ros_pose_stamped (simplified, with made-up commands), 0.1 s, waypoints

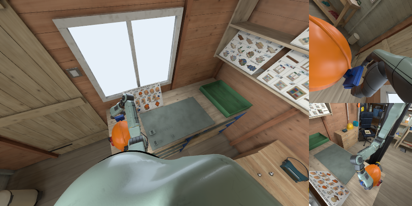R 672 -67 224, 24 -6 -97, 23 97 0, 50, tips 20 9 149, 19 103 150, 8 54 76, -14 52 68. Base. Head -36 52. Camera 91 -44 1027, 50 -36 -78, -59 -81 0
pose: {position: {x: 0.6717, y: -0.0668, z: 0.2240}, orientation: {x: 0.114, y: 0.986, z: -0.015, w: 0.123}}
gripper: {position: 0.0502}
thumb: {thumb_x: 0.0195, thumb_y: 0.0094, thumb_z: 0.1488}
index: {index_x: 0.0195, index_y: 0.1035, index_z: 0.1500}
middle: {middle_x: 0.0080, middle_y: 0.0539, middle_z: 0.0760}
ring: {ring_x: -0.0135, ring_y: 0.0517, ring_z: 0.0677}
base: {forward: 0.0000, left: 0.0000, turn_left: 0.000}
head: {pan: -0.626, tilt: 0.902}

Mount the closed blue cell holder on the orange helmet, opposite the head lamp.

pose: {position: {x: 0.6706, y: -0.0667, z: 0.2221}, orientation: {x: 0.117, y: 0.986, z: -0.013, w: 0.117}}
gripper: {position: 0.0354}
thumb: {thumb_x: 0.0205, thumb_y: 0.0295, thumb_z: 0.1477}
index: {index_x: 0.0210, index_y: 0.0836, index_z: 0.1490}
middle: {middle_x: 0.0080, middle_y: 0.0537, middle_z: 0.0761}
ring: {ring_x: -0.0135, ring_y: 0.0514, ring_z: 0.0677}
base: {forward: -0.0002, left: 0.0000, turn_left: 0.000}
head: {pan: -0.623, tilt: 0.902}
